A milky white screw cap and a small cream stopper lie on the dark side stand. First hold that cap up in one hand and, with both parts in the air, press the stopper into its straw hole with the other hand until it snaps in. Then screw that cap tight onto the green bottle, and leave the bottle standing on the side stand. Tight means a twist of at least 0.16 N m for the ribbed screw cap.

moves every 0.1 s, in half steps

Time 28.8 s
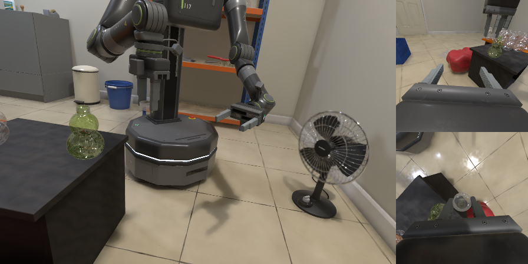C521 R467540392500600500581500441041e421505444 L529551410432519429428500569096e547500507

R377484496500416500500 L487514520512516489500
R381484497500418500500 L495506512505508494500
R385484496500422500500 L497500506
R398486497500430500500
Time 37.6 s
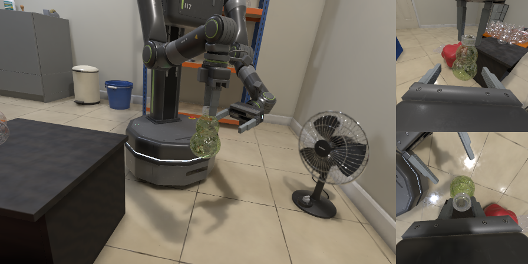C521 R515542404500600500536500407041e466509454 L527552412430524433431500573099e546501508

R568498538500458500500
R555498544500484500500
R543498542
R533498532
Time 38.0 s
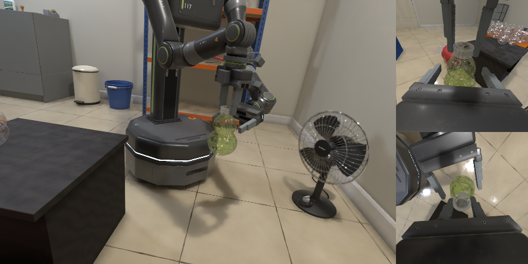C521 R528542412500600500554500416041e477507461 L527552412430524433431500573099e546501508

R518498519
hold
hold
hold
L500496503500500500460
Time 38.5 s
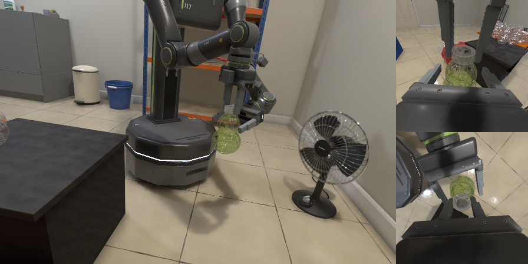C521 R530542414500600500553500415041e479507463 L527552412430524433431500573099e546501508

L500496503500500500460
L500498503500500500460
hold
L499496501500500500460
L497496503500500500460
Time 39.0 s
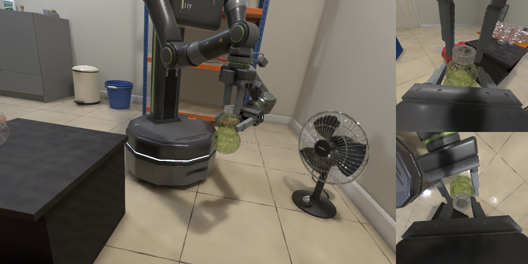C521 R530542415500600500553501415041e479507463 L528552412430524433431500573070e546501508

L497496503500502500460
L497496503500502500490
L499496504500500500490
L499496504500500500490
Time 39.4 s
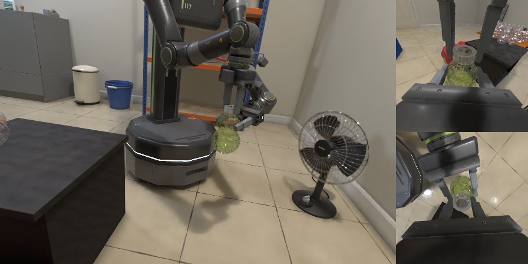C521 R530542415500600501553501415041e479507462 L528552412429525434431500573066e546501508

hold
hold
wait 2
R500498500499526499500
R500500500499556499500
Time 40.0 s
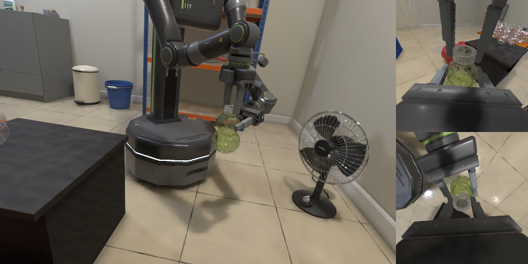C521 R530542415500600501547501412041e479507462 L528552412429525434432500573066e546501508

R500500500497580500500
R500500500497598500500
R500500500499606499500
R500500500499606499500
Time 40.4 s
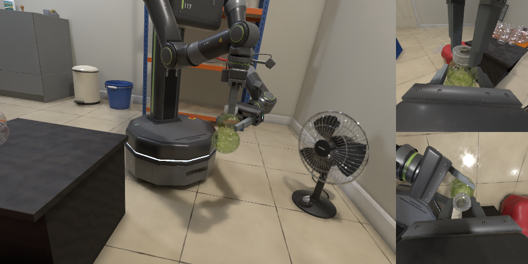C521 R530542415500600501480501402041e479507463 L528552412429525434432500573066e546501508

R500500500499606501500
R500500500499606501500
R500500500499608499500
R500500500499608499500
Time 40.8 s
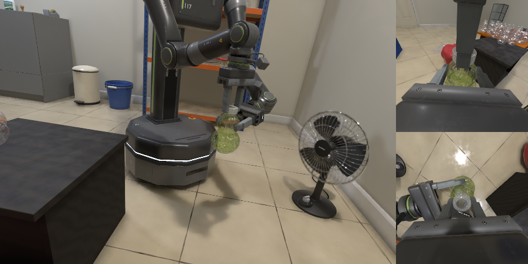C521 R530542415500600500416500446041e479507463 L528552412429525434432499573066e546501508

R499500499500606500500
R500500500500606500500
R500500500499606501500
R500500500499606501500
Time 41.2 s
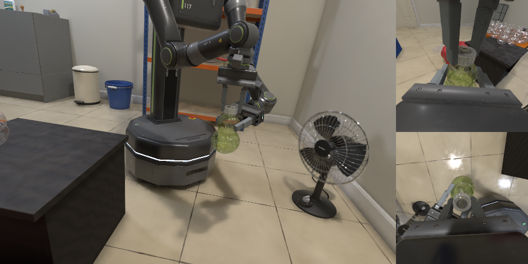C521 R530542415500600500403500523041e479507463 L527552412429525434432499573066e546501508

R500500500500606500500
R500500500500604500500
R500500500500588500500
R500500500500568500500
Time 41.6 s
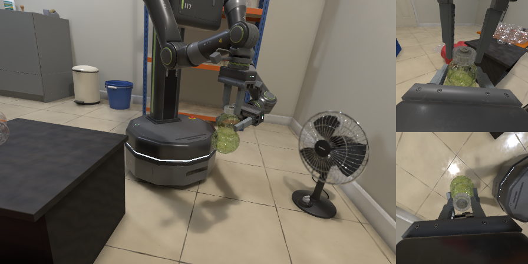C521 R530542415500600500444500583041e479507463 L527552412429525434432499573066e547500508

R500500500500540500500
L499496501
hold
hold
